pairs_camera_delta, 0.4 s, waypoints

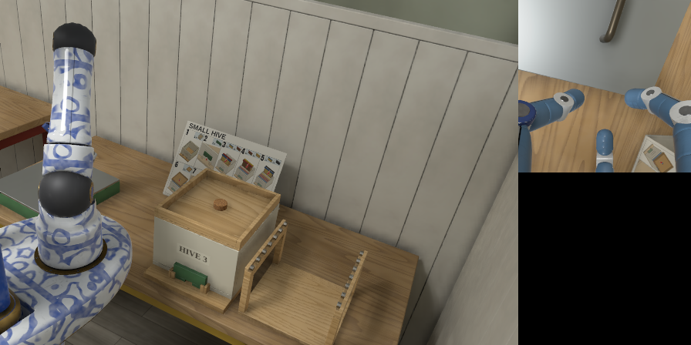R -601 -42 1511, -19 66 73, 65 -47 59, 46, tips 0 -31 146, 27 15 147, -27 16 146. Base. Camera 1714, 14 -86 -49

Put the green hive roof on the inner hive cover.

position x=-134 y=-4 z=+64 rotation rx=+0.1 ry=+1.2 rz=-16.6 grip=+1 index index_x=+0 index_y=+1 index_z=+0 middle middle_x=+0 middle_y=+0 middle_z=+0 | base forward=+0 left=+0 turn_left=+0.0
